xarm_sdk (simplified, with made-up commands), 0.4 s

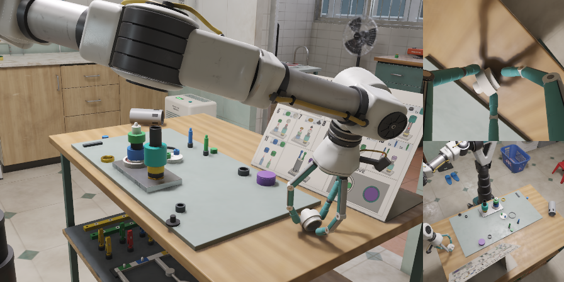R 481 -633 825, 10 24 -97, -99 -8 -13, 45, tips 0 -32 200, 18 11 200, -29 17 200. Base. Camera -204 -1025 1240, 66 68 -31, 72 -69 3
arm.set_servo_cartesian([480.9, -633.2, 825.4, -172.6, 13.3, -83.8])
arm.set_gripper_position(217)
arm.move_thumb(0.0, -31.5, 199.9)
arm.move_index(18.1, 10.9, 199.6)
arm.move_middle(-28.8, 17.0, 199.9)
base.move(0.0, 0.0, 0.0)

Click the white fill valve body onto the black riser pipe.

arm.set_servo_cartesian([480.9, -633.2, 825.3, -172.6, 13.3, -83.8])
arm.set_gripper_position(186)
arm.move_thumb(0.0, -31.0, 199.7)
arm.move_index(11.1, 5.8, 199.6)
arm.move_middle(-27.9, 16.5, 199.5)
base.move(0.1, -0.2, 0.0)
